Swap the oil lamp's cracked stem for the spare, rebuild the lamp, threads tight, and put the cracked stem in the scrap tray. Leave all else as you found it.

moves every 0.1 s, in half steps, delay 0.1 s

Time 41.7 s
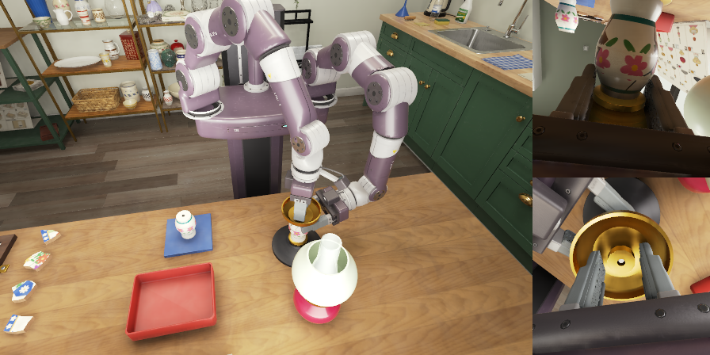C543 R524649374500600500463500407041e491542409 L521657373409522466535499406055e570577403

R497498503500464500500
R499498503500408500500
R499498503500382500500
R499498503499378498500
R499498503500378500500
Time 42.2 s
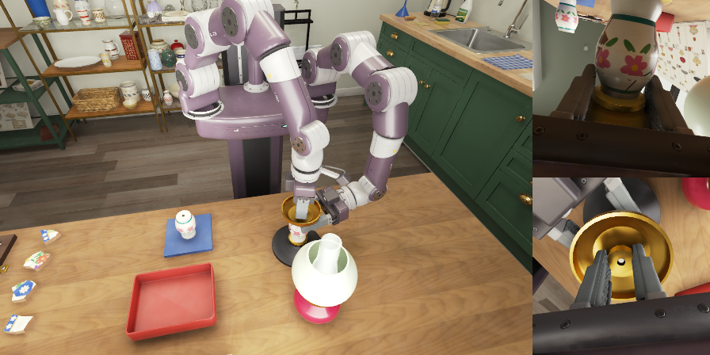C543 R524650375500600501501501400027e491542409 L520657373409522466535499406055e570577403

R499498503500378500500
R499496503502378499500
R499496503502380499500
R499496503500380500500
R499496503500378500500
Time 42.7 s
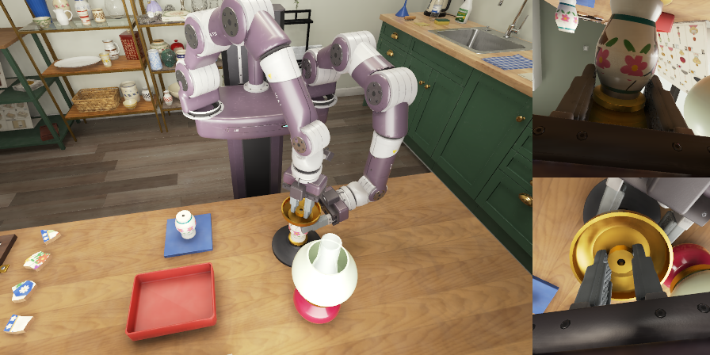C543 R524649374500600501590500456027e491542410 L520657373409522466535499406055e570577403

R499496503502378499500
R499496503502378499500
R499496503500378500500
R499496503500378500500
R499496503500378500500
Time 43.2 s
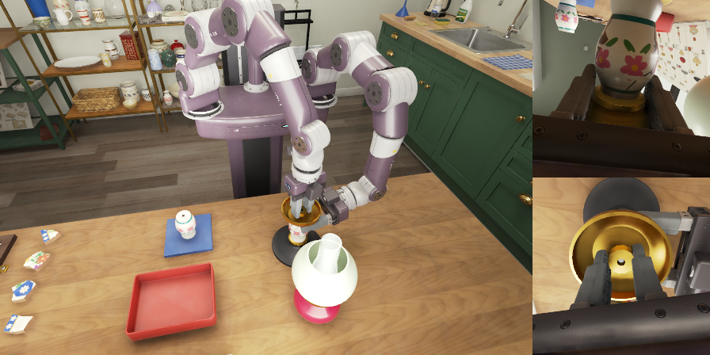C543 R524649375499600500579500561027e491542410 L520657373409522466535499406055e570577403

R499496503500378500500
R499494503500378500500
R499494503500380500500
R499494503500380500500
R499494503500378500500
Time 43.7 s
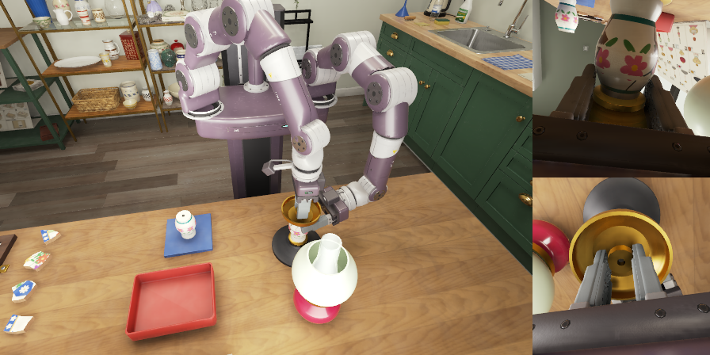C543 R524649375500600500481500598027e491542410 L520657373409522466535500406055e570577403

R499494503500378500500
R499494503500378500500
R499494503500378500500
R499494503500378500500
R499494503500378500500
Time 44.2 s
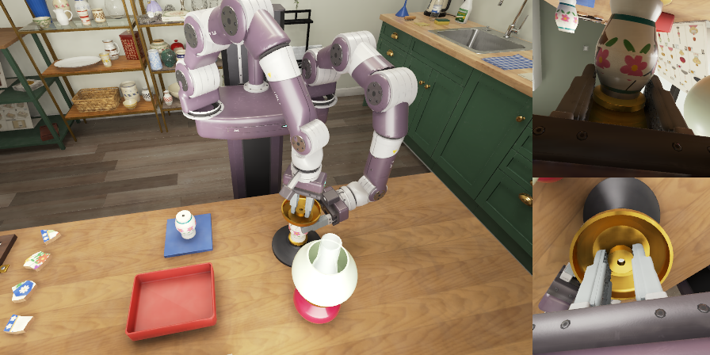C543 R524649375500600499404501527027e490541410 L520657373409522466535499406055e570577403

R499494503500386500500
R499494503500426500500
hold
hold
hold
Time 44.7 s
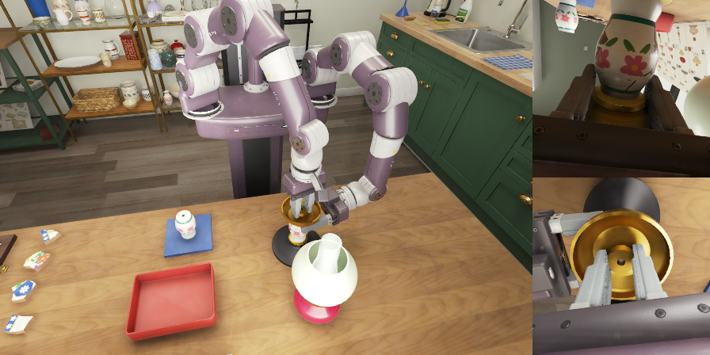C543 R524649375501600500412501453027e490541410 L520657373409522466535499406055e570577403

R499498503
hold
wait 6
R499496503500506500514
R499494503500518500500
R499494503500554500500
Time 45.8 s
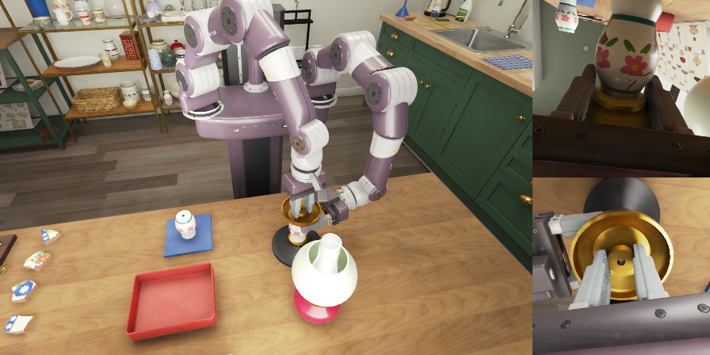C543 R524649375501600500410501456041e490542410 L520657373409522466535499406055e570577403

R496496502500590500500
R496498502500608500500
R498500501500612500500
R499500503500612500500
R499498503500612500500
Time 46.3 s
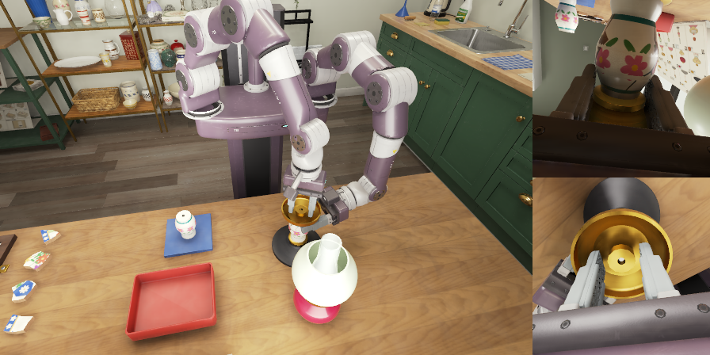C543 R524649374500600500407501538041e490541410 L521657373409522466535499406055e570577403

R496498502500612500500
R496498502500612500500
R496500502500612500500
R499500503500612500500
R499500503500612500500
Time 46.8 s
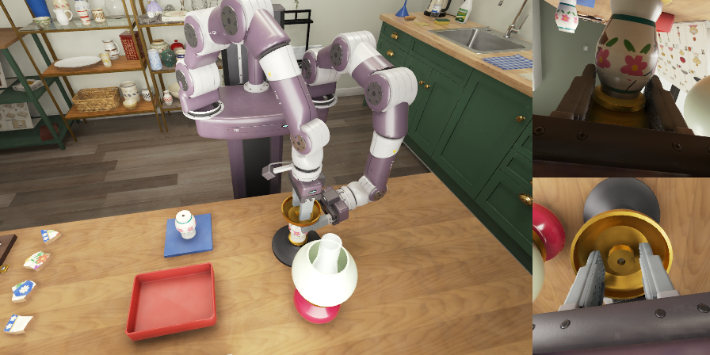C543 R524649374500600500484500599041e490541410 L521657373409522466535499406055e570577403

R499498503500612500500
R496498502500612500500
R496498502500612500500
R499500503500612500500
R499500503500612500500
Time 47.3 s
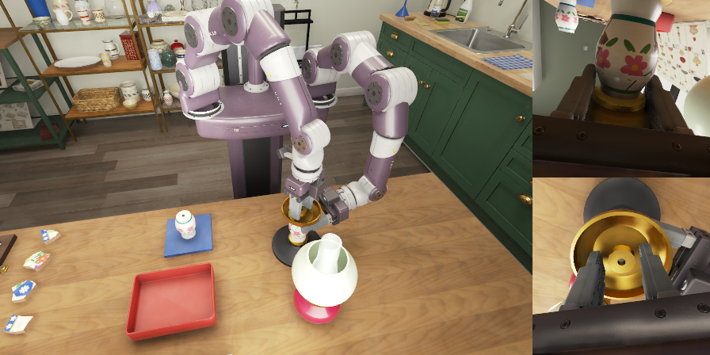C543 R524649375499600500576500565041e491542410 L521657373409522466535499406055e570577403

R499498503500612500500
R498498501499612498500
R498498501499612498500
R496498502500606500478
R497498503500572500500
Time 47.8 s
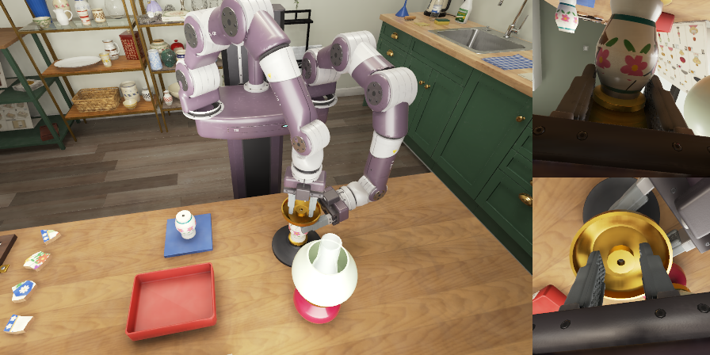C543 R524649375500600501595500470039e490542410 L521657373409522466535499406055e570577403

hold
R499498503500466500500
R499498503500414500500
R499498503500388500500
R499498503500384500500
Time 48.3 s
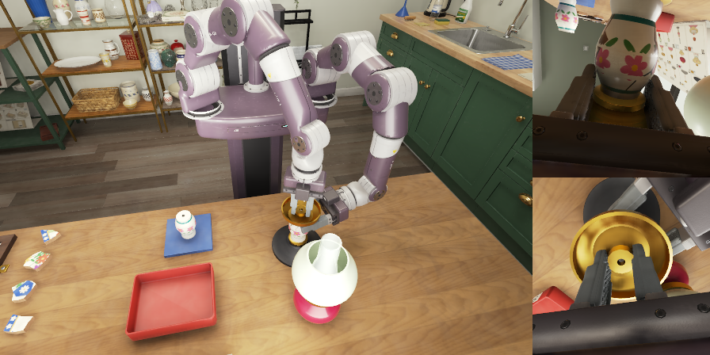C543 R524649374500600501599500487027e490542410 L520657373409522466535499406055e570577403

R499498503500386500500
R499498503500386500500
R499496503500384500500
R499496503500384500500
R499496503500384500500
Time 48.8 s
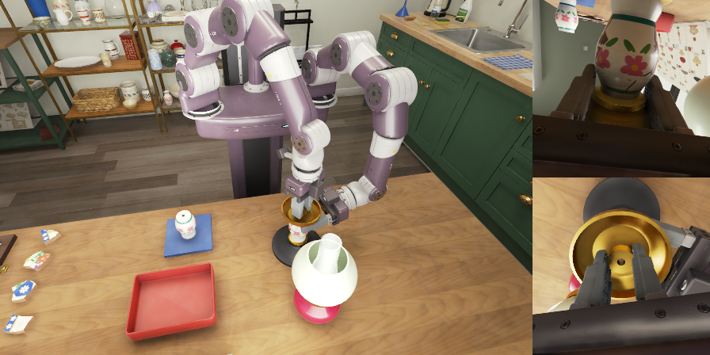C543 R524649374499600500561500580027e491542410 L520657373409522466535499406055e570577403

R499496503500384500500
R499496503500386500500
R499496503500386500500
R499496503500384500500
R499496503500384500500
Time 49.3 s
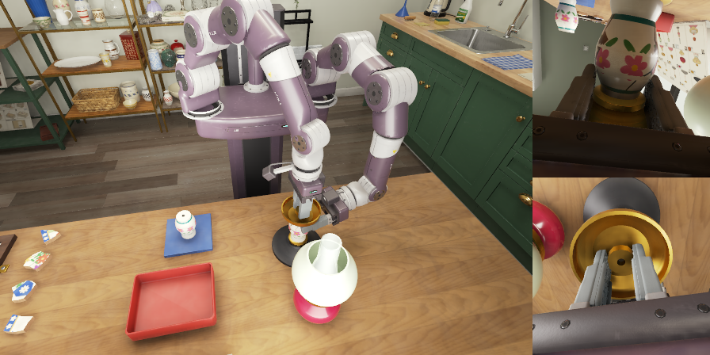C543 R524649375500600499462500592027e490542410 L520657373409522466535499406055e570577403

R499494503500386500500
R499494503500386500500
R499494503500386500500
R499494503500384500500
R499494503500384500500
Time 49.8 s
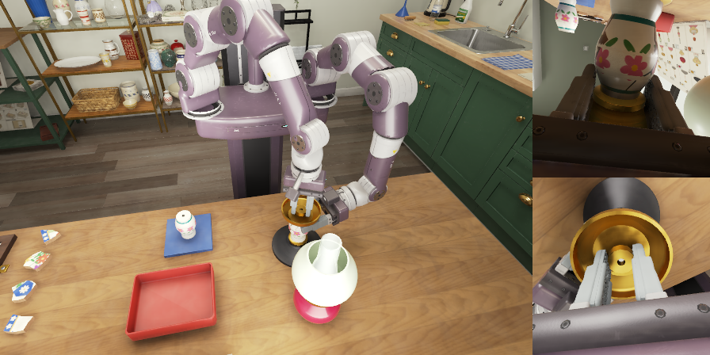C543 R524649375501600500401501513027e490542410 L520657373409522466535499406055e570577403

R499494503500392500500
R498498501500432500500
R498498501500474500500
hold
hold
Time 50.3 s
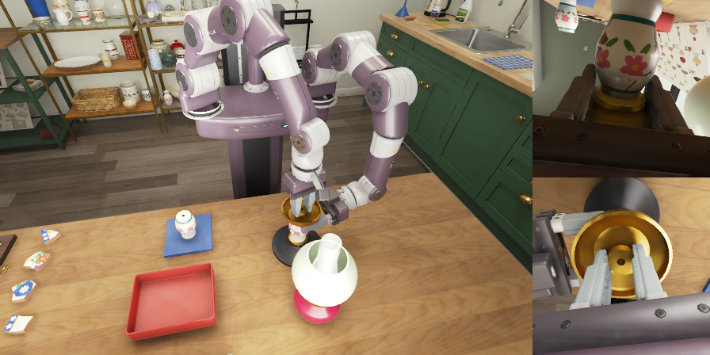C543 R524648374500600500412500453027e490541410 L521657373409522466535499406055e570577403

R497476503
R494456502500502500500
R487452501500510500500
R476460499502522499500
R458476493500542500500
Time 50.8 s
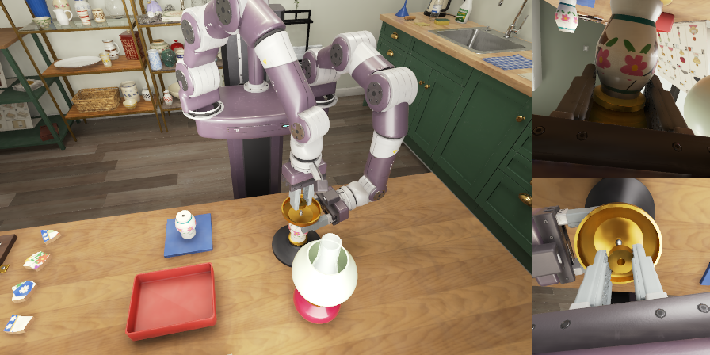C543 R523641374501600500410501457027e488537412 L521657373409522466535499406055e570577403

R438490491501558502500
R429498490501566502500
R428498488500568500500
R429498490500570500500
R429498490501570502500
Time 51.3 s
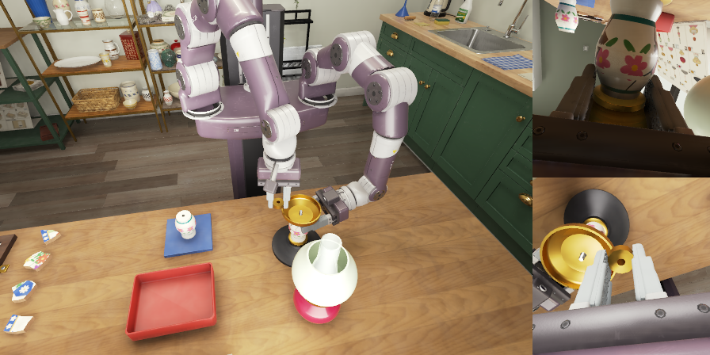C543 R507639371501600500401501511027e479533412 L520657373409522466535499406055e570577403

R429498490499568503500
R429500490499568503500
R431502489500568500500
R435506490500568500500
R445520492501568502500
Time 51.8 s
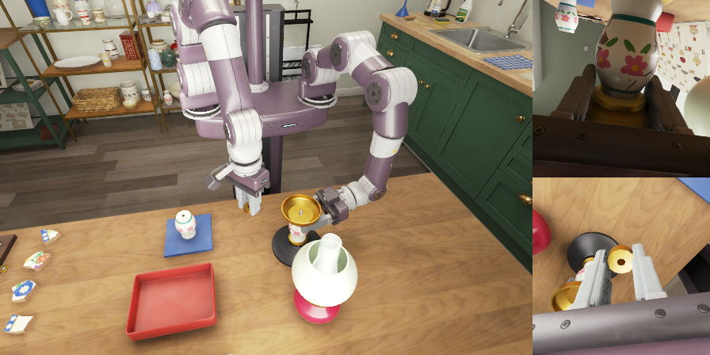C543 R489639368501600500426501567027e470530411 L520657373409522466535499406055e570577403

R457540496499568503500 L499496503
R473562498499566503500 L499490503
R487578499498566501500 L499484503
R496590500500566500500 L498482501
R499596503500566500500 L498480501500502500500
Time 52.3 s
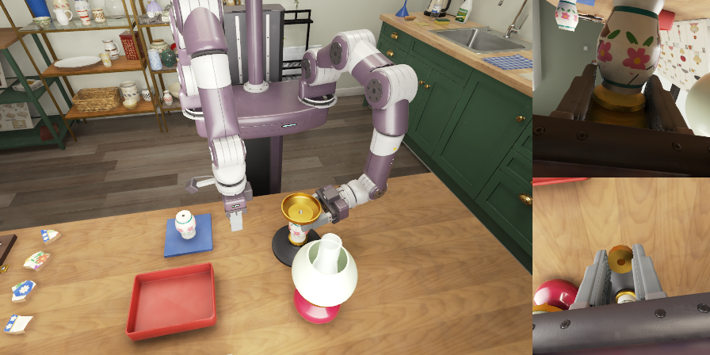C543 R481654367500600500479500598027e467537404 L520656373409522466535499406055e570576403

R499598503498566501500 L499478503
R499596503497564499500 L499476503
R501584502497556499500 L499478503
R502570504498546501500 L499478503
R501548502498528501500 L501480502
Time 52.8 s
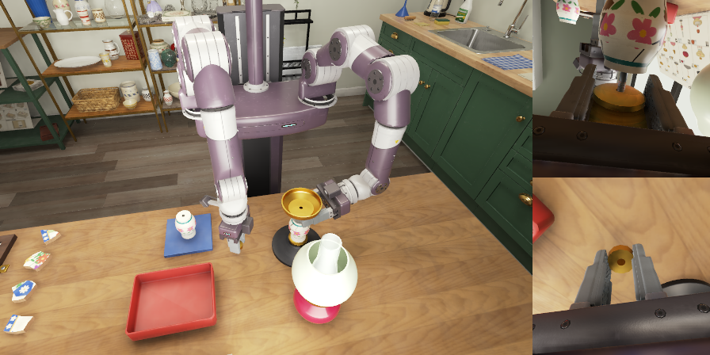C543 R481679366500600500534500594027e471556392 L520651373408522466534500406055e570571404

R501530502 L501484502
R499520503 L499490503
R499518503
R499512503
hold
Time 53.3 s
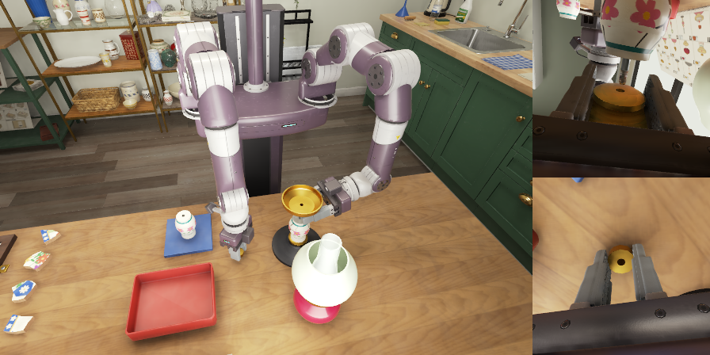C543 R481687367499600500541500591027e472564390 L520648373408522466534499406055e570568404

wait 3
L500496500
hold
hold
L498498501
hold
R498498501
hold
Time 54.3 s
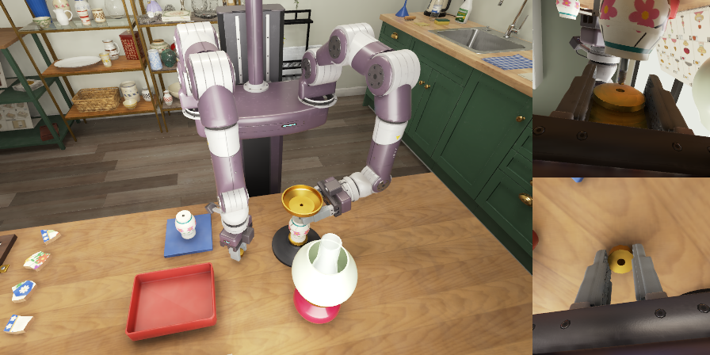C543 R481687367499600500541500591027e472564389 L520648373408522466534499406055e570568404

hold
R501498502
R501498502500500500514
L506496504
L511498506
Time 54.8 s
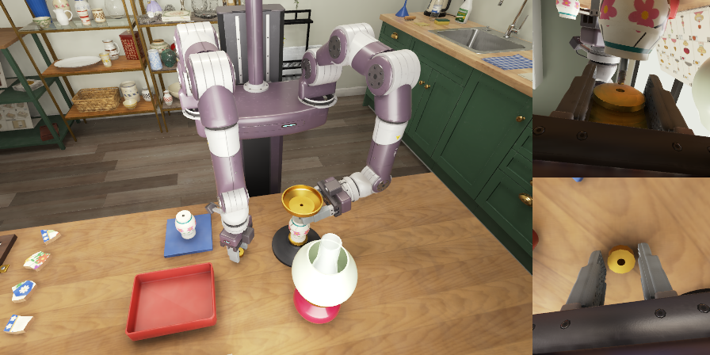C543 R481687367499600500541500591041e473564390 L520648373408522466534500406055e570568404

R499480503 L519498510
R499454503499500498506 L527498513
R501426502499508498500 L532496515
R501408502500520500508 L532496515
R498398501501528502500 L531498513
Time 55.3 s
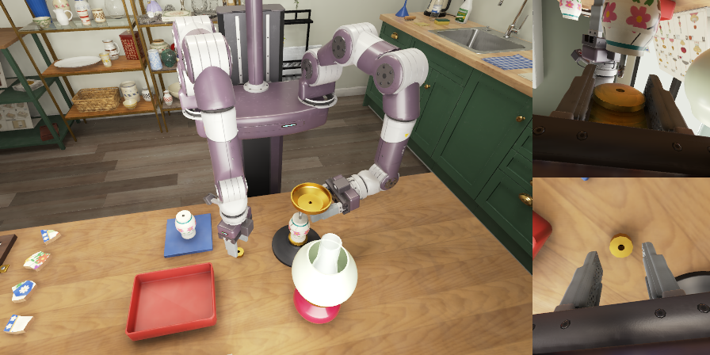C543 R481676367500600500545500589055e471556392 L527648375408522466534499406055e574568406

R498392501501532502507 L531498513
R501394502502534499500 L531498513
R508398503502534499505 L529498514
R522416506503532501500 L529498514
R541438509501532502500 L531496513
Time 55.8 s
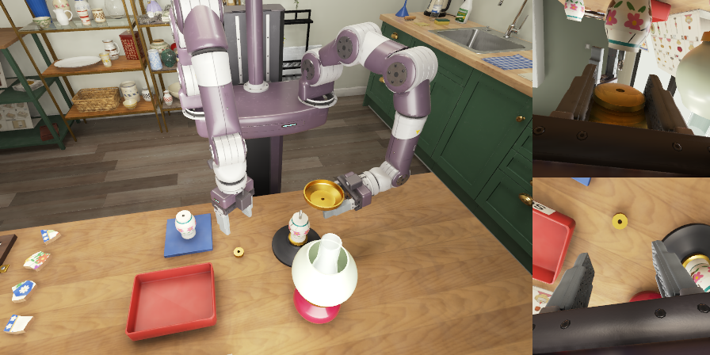C543 R482649367500600500569500573067e468536404 L536648379408522466534499406055e581569410

R564464513500530500500 L531498513
R580484515502526499506 L531498513
R591498517502524499500 L531498513
R596502519500526500504 L531498513
R597504521499526498500 L529498514
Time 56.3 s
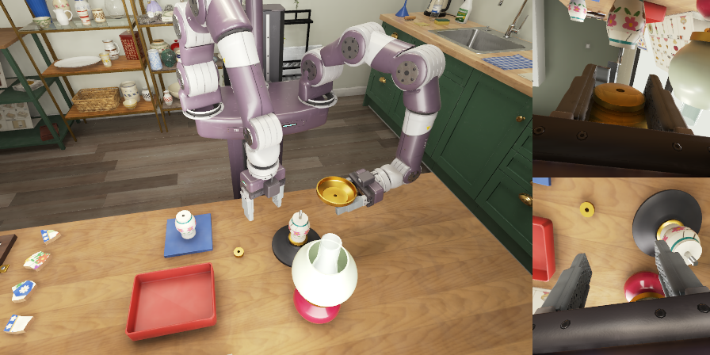C543 R501643370499600500585501553077e475533410 L544648382408522466534500406055e588569414

R596504519499524498500 L529496514
R584504516501520497500 L529496514
R566504514501518497500 L529498512
R538502508 L522498511
R515500505499504498500 L514496507
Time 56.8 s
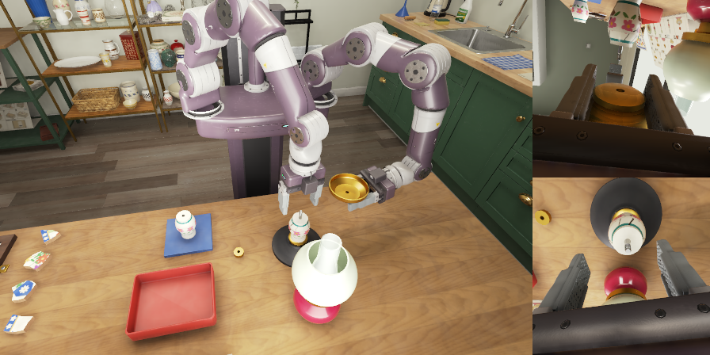C543 R523644375499600501593501536077e488539411 L553648385408522466534499406055e593570418

R501500502 L507496506
hold
hold
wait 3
R496498502 L496496502
R496498500 L494496502
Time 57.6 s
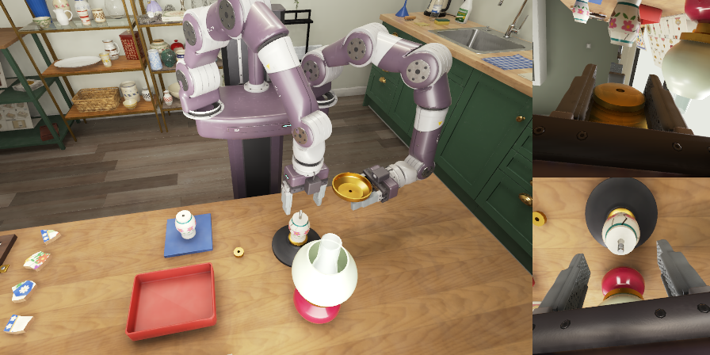C543 R524644375500600501594500535077e489539411 L555648386408522466534499406055e595570419

hold
hold
hold
R497518503
R497540503
R499552503499500498500
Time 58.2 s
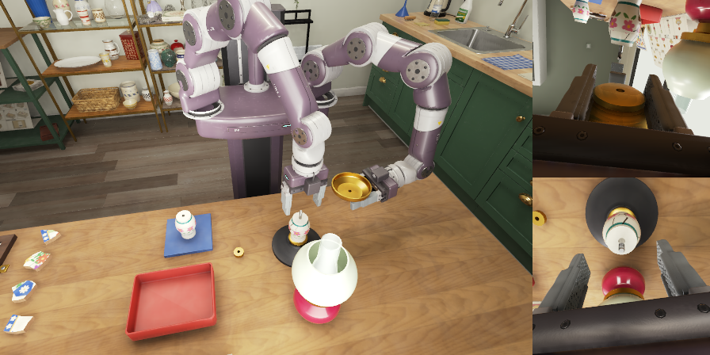C543 R524645374500600501594500535077e489540411 L554648386408522466534499406055e594570419

R499554503
R497556503
R496556502
R498550501
R498542501
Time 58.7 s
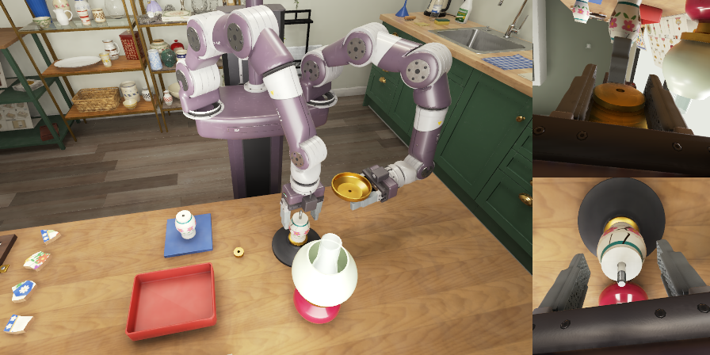C543 R524660375500600501594500535077e493549407 L554648386408522466534499406055e594570419

R497526503
hold
hold
R498496501
R498498501500500500475
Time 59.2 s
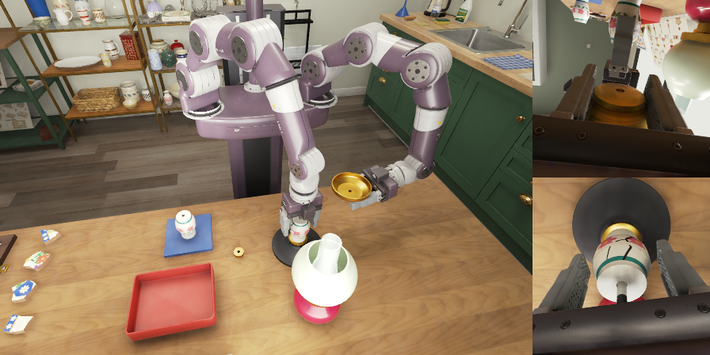C543 R524667375500600500594500535077e495553405 L554648386408522466534499406055e594570419

R498498501
hold
hold
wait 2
R498474501
R498450501
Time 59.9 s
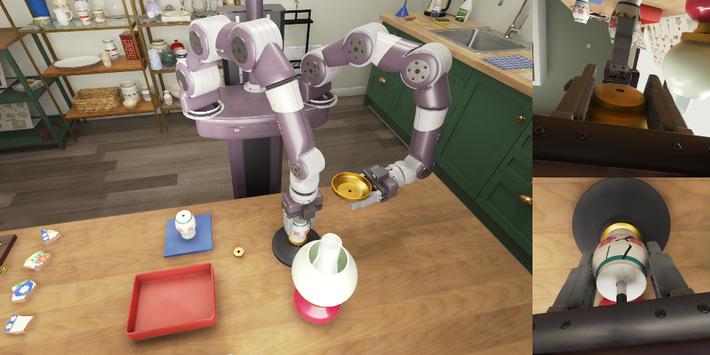C543 R524667375500600500594500535057e495553405 L554648386408522466534499406055e594570419

R498432501
R497428503
R498426501
R498428501
R498430501
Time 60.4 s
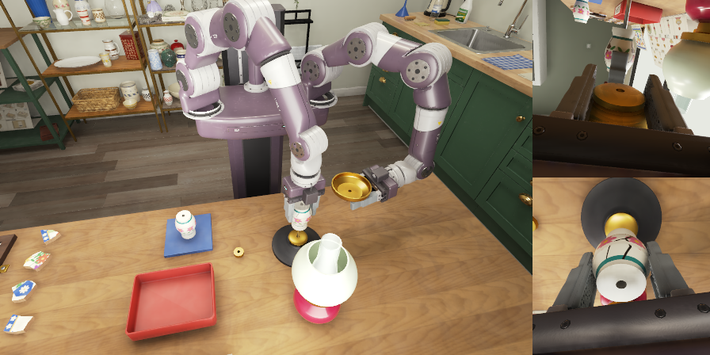C543 R524651375500600500594499535057e491543409 L554648386408522466534499406055e594570419

R498430501
R494432500
R483440494
R452462478
R420486461
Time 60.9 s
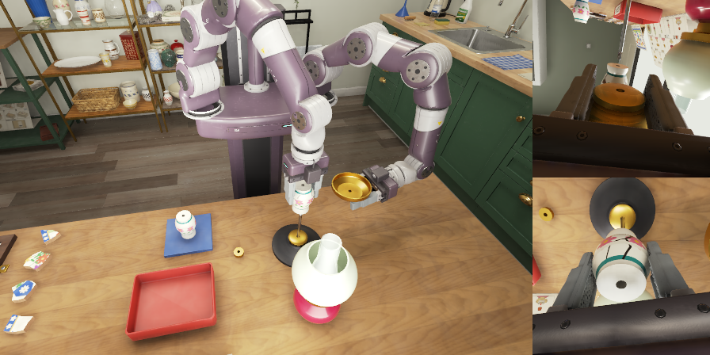C543 R523634374500600500594499535057e485534414 L554648386408522466534499406055e594570419

R401496452
R393498449498500501500
R391496449
R391498449
R393500449
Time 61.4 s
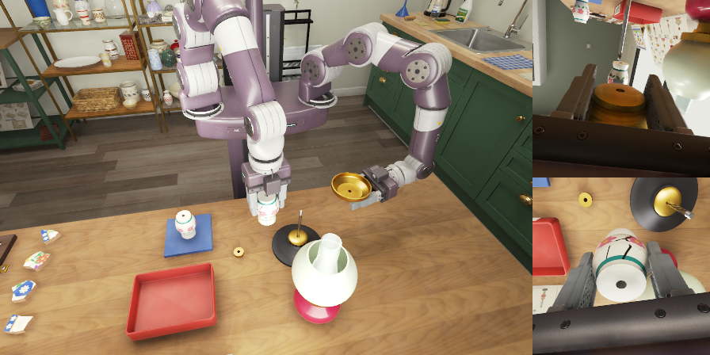C543 R498633362501600500594499535057e473531409 L554648385408522466534499406055e594570419

R393504449
R395512450
R398520451
R401532454
R404544455
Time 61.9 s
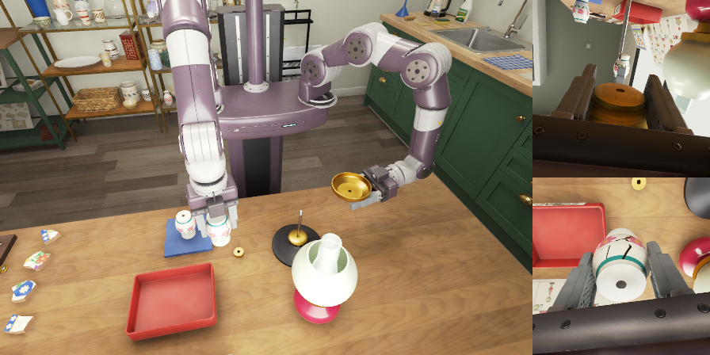C543 R472635348501600500594499535057e460535401 L554648386408522466534499406055e595570419

R407554456
R412560458
R426566465
R444568473
R465570484
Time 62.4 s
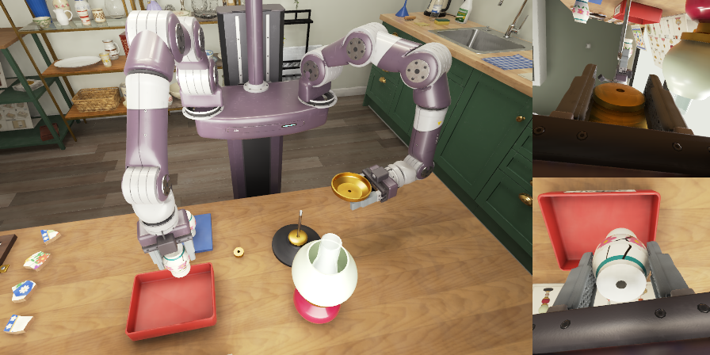C543 R449650337501600501594499535057e449548389 L554648385408522466534499406055e595570419

R482572492
R493576499
R498574501
R499558503
R499538503
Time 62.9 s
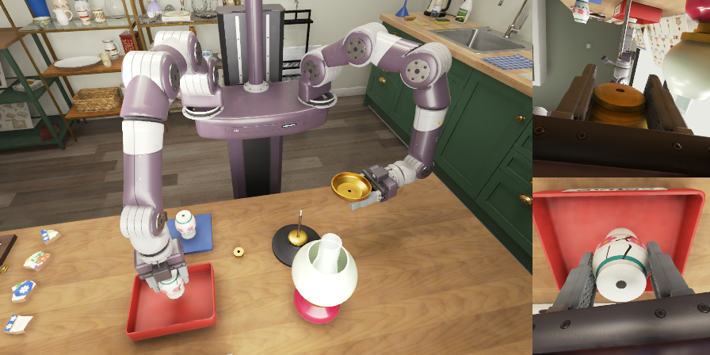C543 R444670334500600500594500535057e446562382 L554648386408522466534499406055e595570419

R501526502
R501520502
R501510502
hold
hold
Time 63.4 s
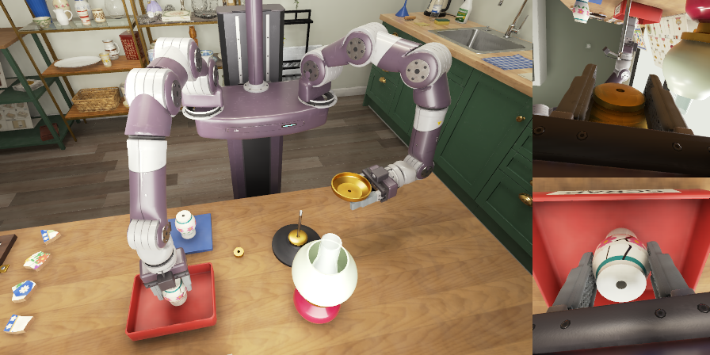C543 R444677334500600500594500535057e446568381 L554648386408522466534499406055e595570419

R499502503502500499520
hold
hold
R500502504500500500500
R499500503
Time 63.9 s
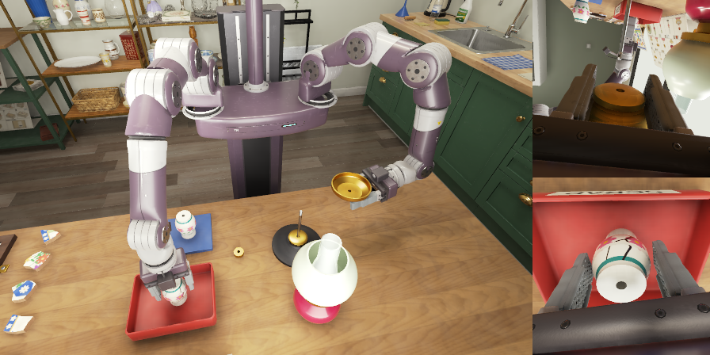C543 R444678334500600500594500535077e446568380 L554648386408522466534499406055e594570419

hold
R499484503
R499462503
R499442503
R498428501
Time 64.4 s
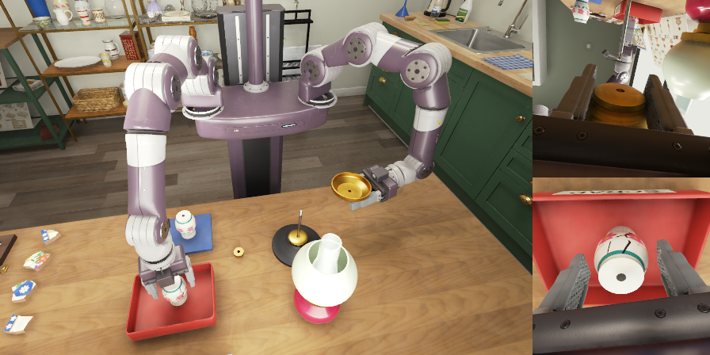C543 R444673334500600500594500535077e446566381 L554648386408522466534499406055e595570419

R499428507
R498436516
R496454538
R494474569
R492490592
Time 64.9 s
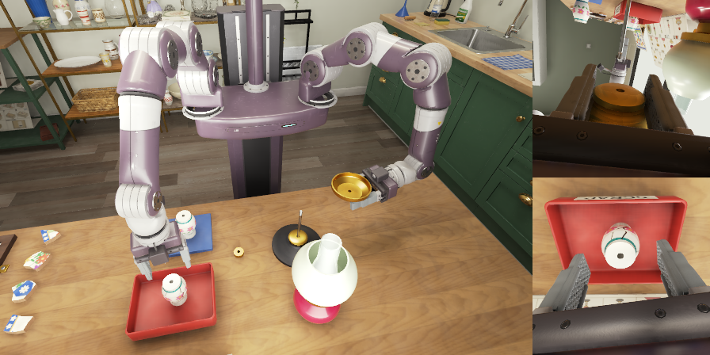C543 R444658339500600500594500535077e446552387 L554648385408522466534500406055e594570419

R490496603
R491498605
R491500605
R490500603
R490500603
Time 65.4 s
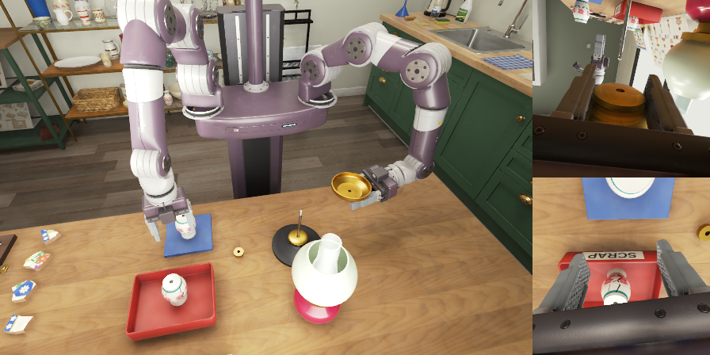C543 R441657366500600499594500535077e444540399 L554648386408522466534499406055e594570419

R492500592
R493500574
R495500547
R498498520
R498498505
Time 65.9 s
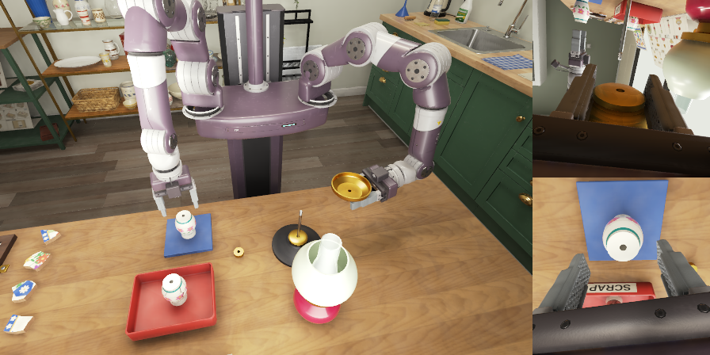C543 R440657384500600500594500535077e443535408 L554648386408522466534499406055e594570419

hold
hold
R502516499
R503534497
R503544497499500498500
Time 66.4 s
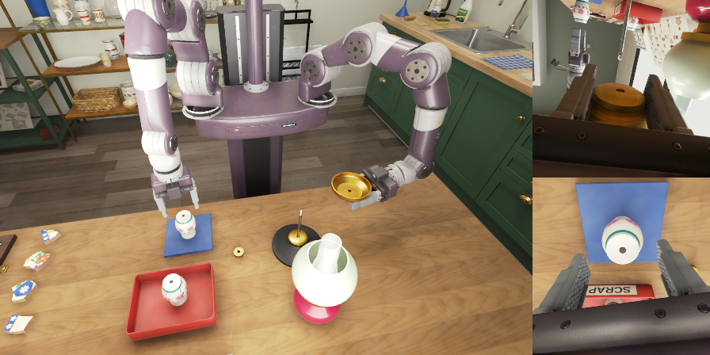C543 R440660384500600500594500535077e443535407 L554648386408522466534499406055e594570419

R500544500
R499544503
R499544503
R499542503
R498536501500500500500
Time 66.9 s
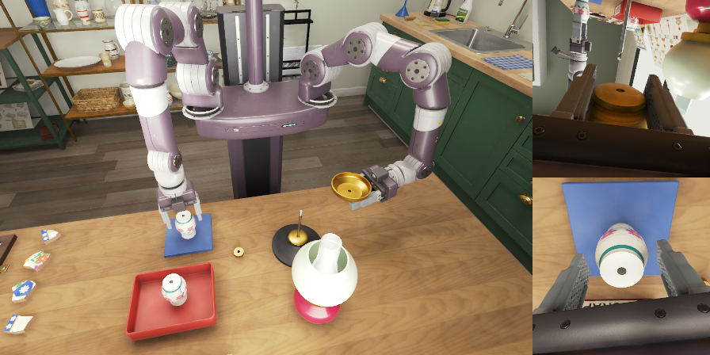C543 R440672383501600500594499535077e442545400 L554648386408522466534499406055e594570419

R499522503
hold
hold
hold
hold
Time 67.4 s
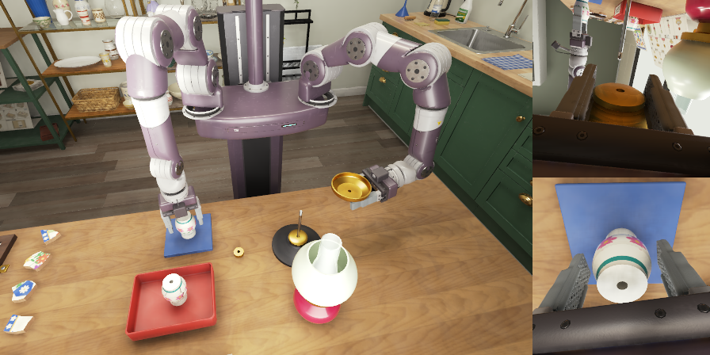C543 R440676383501600500594499535077e441550397 L554648386408522466534499406055e594570419

hold
R498498501500500500475
hold
hold
hold
R501486502
